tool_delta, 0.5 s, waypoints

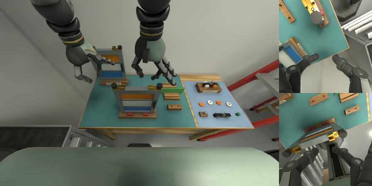R 32 263 270, 1 100 0, 96 -1 -29, 30, tips 0 -25 145, 23 101 131, 0 23 147, -23 101 130. L -201 293 295, 0 100 1, -55 0 -84, 30, tips 0 25 145, 23 -103 129, 0 -23 146, -23 -101 131. Base. Head 0 55. Camera 648, 0 82 57, 100 0 0

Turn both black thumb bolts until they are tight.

R513541515501501374501t500499500i500502498m500501500r500501499 L582476512499501469501t500500500i500500500m500500500r500498498 B500500500
